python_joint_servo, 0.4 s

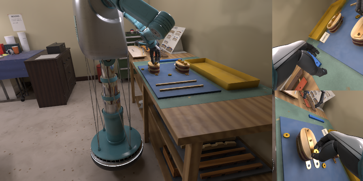R joints 48 51 -93 130 11 -62 67, 320 -128 959, 0 0 -100, 88 47 0, 17, tips 16 31 124, 21 61 125, 4 63 125. L joints 85 45 -117 115 31 -42 69, 429 134 1000, 0 0 -100, -85 53 0, 63, tips 15 -7 124, 22 -86 126, 4 -85 126. Torso joints 467. Base. Camera -218 -1164 1266, 32 85 -41, 93 -37 -5
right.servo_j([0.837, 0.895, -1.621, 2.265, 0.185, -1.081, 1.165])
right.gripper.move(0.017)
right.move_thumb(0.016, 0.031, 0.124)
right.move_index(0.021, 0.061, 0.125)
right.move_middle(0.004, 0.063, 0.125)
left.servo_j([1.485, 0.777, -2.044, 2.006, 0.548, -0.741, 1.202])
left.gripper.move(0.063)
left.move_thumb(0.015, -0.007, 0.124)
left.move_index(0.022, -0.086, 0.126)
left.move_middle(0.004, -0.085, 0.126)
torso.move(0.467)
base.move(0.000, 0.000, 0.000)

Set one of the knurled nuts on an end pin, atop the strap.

right.servo_j([0.824, 0.892, -1.624, 2.250, 0.167, -1.068, 1.169])
right.gripper.move(0.012)
right.move_thumb(0.015, 0.032, 0.124)
right.move_index(0.021, 0.060, 0.124)
left.gripper.move(0.064)
left.move_middle(0.004, -0.086, 0.126)
